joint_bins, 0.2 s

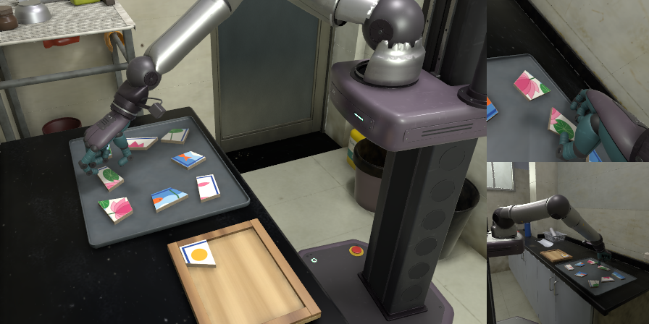R joints 54 79 57 82 -71 19 -6, 655 -118 34, 6 -2 -100, 91 41 5, 30, tips 16 16 107, 16 78 107, 6 44 74, -10 40 66, -22 39 59. Torso joints 681. Base. Camera 577 775 623, -22 -80 -56, -96 27 -1

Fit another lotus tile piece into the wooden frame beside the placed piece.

128 134 134 121 133 139 119 80 128 128 128 128 128 128 128 128 128 128 128 128 128 128 128 128 128 128 128
